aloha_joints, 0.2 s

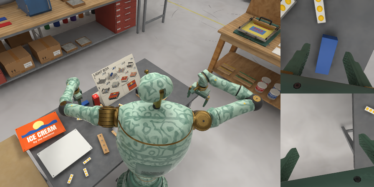R joints 134 75 -118 135 -111 110 -118, 316 -308 312, 0 0 -100, 65 76 0, 110. L joints 47 63 -49 66 102 -97 -21, 449 551 79, -2 1 -100, 73 68 -1, 61. Torso joints 394. Base. Camera -571 113 1305, 68 -3 -73, 1 -100 5
[0.822, 1.096, -0.850, 1.153, 1.779, -1.690, -0.358, 0.55, 2.342, 1.307, -2.063, 2.358, -1.946, 1.927, -2.052, 1.00, 0.394, 0.000, 0.000, 0.000]

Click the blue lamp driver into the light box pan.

[0.829, 1.043, -0.855, 1.102, 1.740, -1.661, -0.367, 0.55, 2.340, 1.305, -2.064, 2.355, -1.945, 1.925, -2.053, 1.00, 0.394, 0.000, 0.000, 0.000]
